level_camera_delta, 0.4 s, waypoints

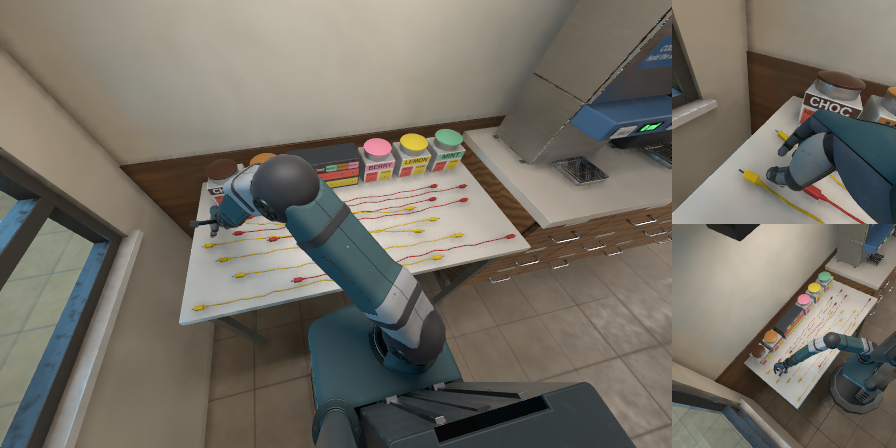R -433 658 436, -49 85 -20, -33 3 94, 11, tips 15 28 125, 15 65 126, 6 44 75. Base. Head -12 55. Camera 733, 0 82 57, 100 0 0

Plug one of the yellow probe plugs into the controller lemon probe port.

R506533496500500500499t500500500i500500500m500500500 E501500
